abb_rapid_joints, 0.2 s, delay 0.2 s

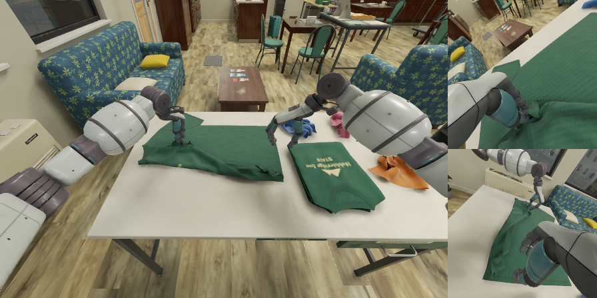R joints 78 48 -49 91 92 -79 -34, 725 -235 951, -15 -1 -99, 35 93 -6, 45, tips 22 25 154, 30 91 154, 6 91 154. L joints 79 34 -53 77 52 -76 24, 855 217 853, -25 0 -97, -96 15 25, 0, tips 21 -45 154, 30 -64 155, 6 -65 155. Torso joints 472. Base. Head 0 45. Camera 202 0 1436, 71 0 -71, 0 -100 0
T_ROB_R: MoveAbsJ [77.7,48.2,-48.7,91.1,92.1,-79.2,-34.5], vmax, fine, tool0;
T_ROB_R: g_MoveTo 45.1;
T_ROB_R: Set_thumb [21.5,25.3,153.5];
T_ROB_R: Set_index [29.9,90.5,154.5];
T_ROB_R: Set_middle [6.0,91.0,154.3];
T_ROB_L: MoveAbsJ [78.9,34.4,-52.8,77.2,51.9,-75.9,23.7], vmax, fine, tool0;
T_ROB_L: g_MoveTo 0.0;
T_ROB_L: Set_thumb [21.0,-44.7,154.2];
T_ROB_L: Set_index [30.0,-64.4,155.4];
T_ROB_L: Set_middle [5.7,-65.1,154.7];
Set_torso [472.3];
Set_base [0.0,0.0,0.0];
Set_head [0.0,45.1];

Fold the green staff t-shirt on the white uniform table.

T_ROB_R: MoveAbsJ [77.9,48.2,-48.6,91.2,92.1,-79.3,-34.4], vmax, fine, tool0;
T_ROB_R: g_MoveTo 45.4;
T_ROB_R: Set_thumb [21.7,24.9,153.3];
T_ROB_R: Set_index [29.8,91.1,154.5];
T_ROB_R: Set_middle [5.9,90.6,153.7];
T_ROB_L: MoveAbsJ [80.9,36.4,-52.5,82.4,53.5,-80.0,26.2], vmax, fine, tool0;
T_ROB_L: g_MoveTo 0.4;
T_ROB_L: Set_thumb [22.3,-58.1,150.4];
T_ROB_L: Set_index [29.2,-54.7,152.0];
T_ROB_L: Set_middle [5.6,-60.3,153.0];
Set_torso [471.2];
